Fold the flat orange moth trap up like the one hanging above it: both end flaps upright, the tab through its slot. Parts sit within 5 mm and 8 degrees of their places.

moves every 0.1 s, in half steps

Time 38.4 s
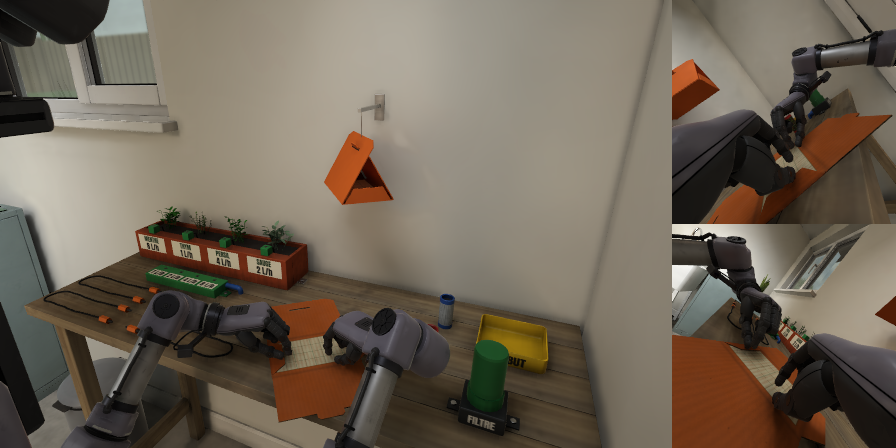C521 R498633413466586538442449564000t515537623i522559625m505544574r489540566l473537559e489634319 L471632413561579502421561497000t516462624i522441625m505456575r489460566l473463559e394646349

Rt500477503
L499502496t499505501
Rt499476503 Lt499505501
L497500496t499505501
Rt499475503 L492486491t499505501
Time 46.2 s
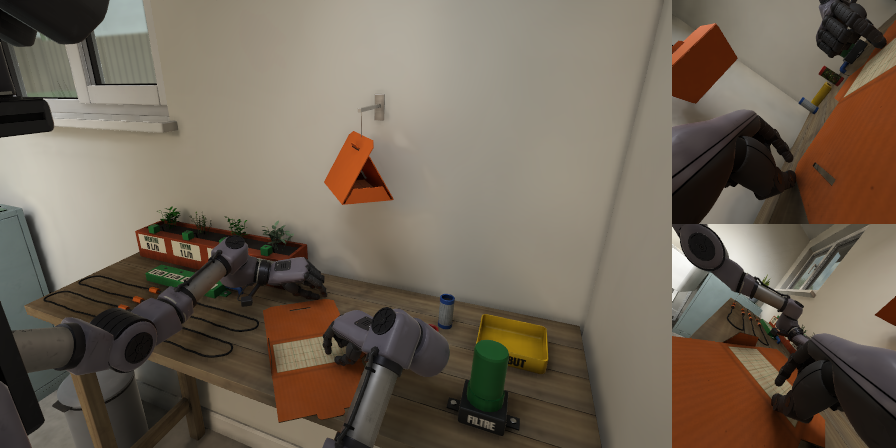C521 R498633413466586538442449564002t515535624i522559625m505544574r489540566l473537559e489634319 L488633470566572522425563520003t514467624i522441625m505456575r489460566l473463559e404609394

L501492485
L501484485
L503474485t503498500
L504464487
L504454487t500499499
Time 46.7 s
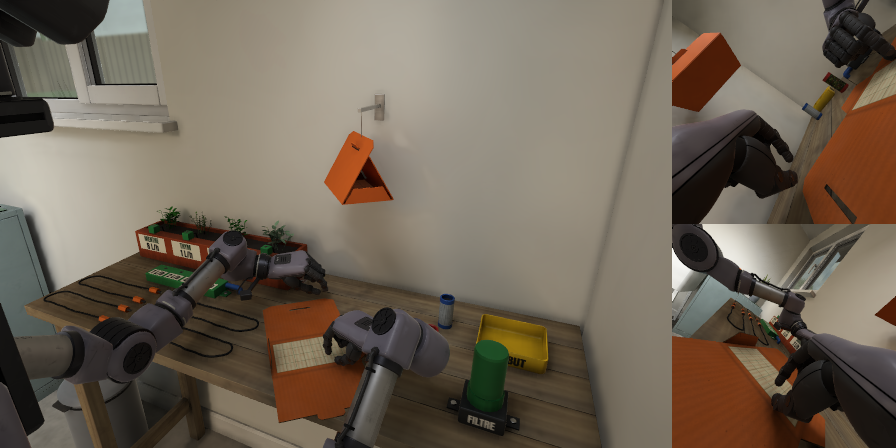C521 R498633413466586538442449564002t515535624i522559625m505544574r489540566l473537559e489634319 L489626467566572522425563520004t516467625i522441625m505456575r489460566l473463559e404612392

L502452481
L504454477t499500500
L505456475
Rt498476503 L507456472
L506464470
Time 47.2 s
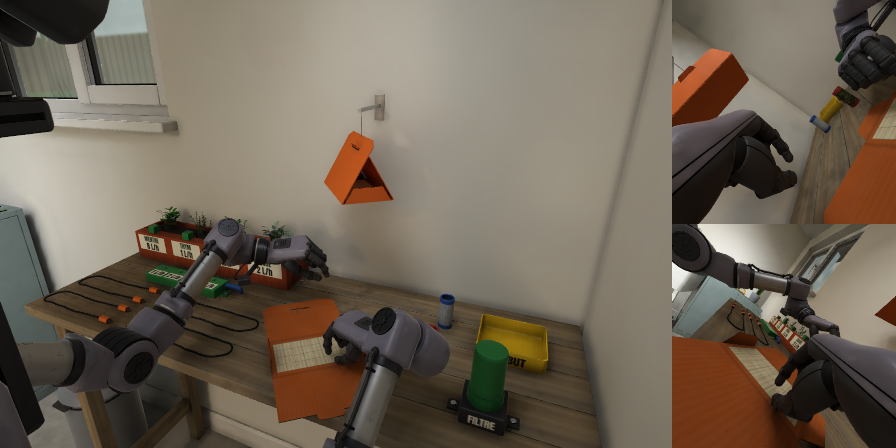C521 R498633413466586538442449564002t515535624i522559625m505544574r489540566l473537559e489634319 L490613461566572522425563520004t515467625i522441625m505456575r489460566l473463559e406615389

L504478481
L499496496
L493516518
R495514497 L487534537
R477492507 L484540552
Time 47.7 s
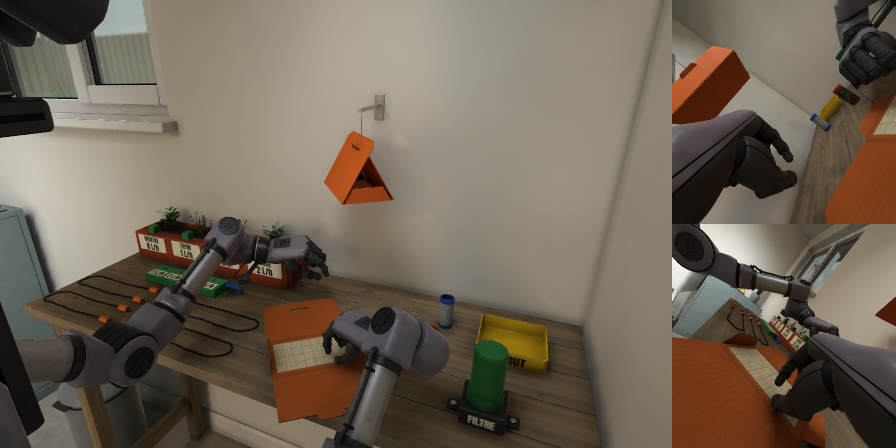C521 R498632413466586538442449564002t515534625i522559625m505544574r489540566l473537559e488633319 L490615464566572521425563520003t515467625i522441625m505456575r489460566l473463559e406613390

R465470517 L482530554
R489474529499500496500 L484508511494502501500
R530486537500502492500t501500499 L490492461488504502500
R561496541500502490500t501516498 L497498423484506503500
R568496544502504489500t501519498 L499512411482506502500
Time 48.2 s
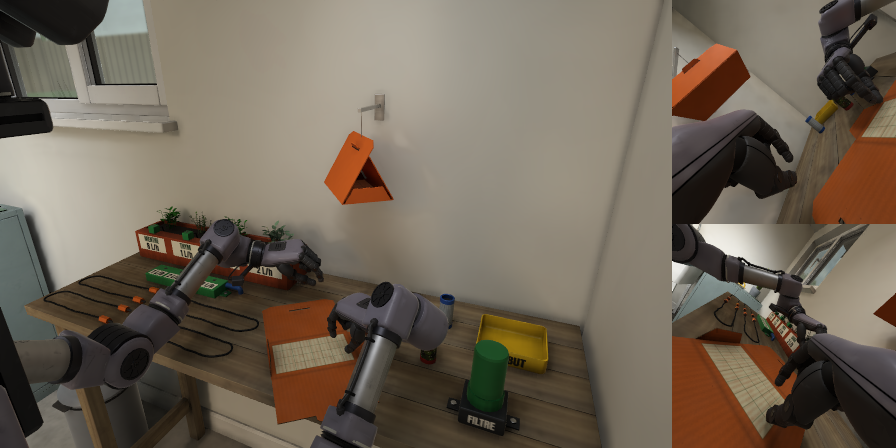C521 R503628421471588537440453565015t514522626i522559625m505544574r489540566l473537559e490627327 L486618460566574513425564517003t515467625i522441625m505456575r489460566l473463559e403614391

R564496546502504489500t501515498 L498526409480506502500
R557500542500504490500 L501536410480506502500
R548506535500502492500 L501542414482506504500
R534512530500502492500 L501544424482506504500
R519518525500502492500 L498542437484506503500
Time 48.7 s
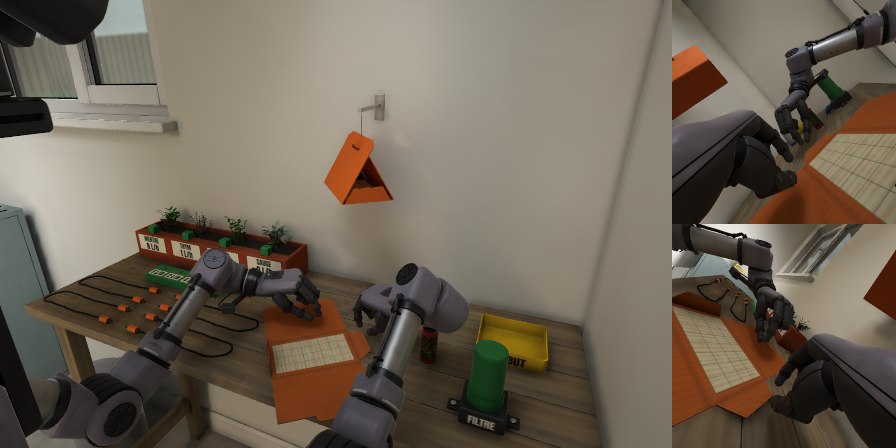C521 R516629431479590538438458566004t515533624i522559625m505544574r489540566l473537559e500616333 L486627437564577498424564510003t515467625i522441625m505456575r489460566l473463559e402629376

R507520517500502492500 L497534454486506501500
R502514508501502496500 L497518476
L498506492
R500500502
hold
hold
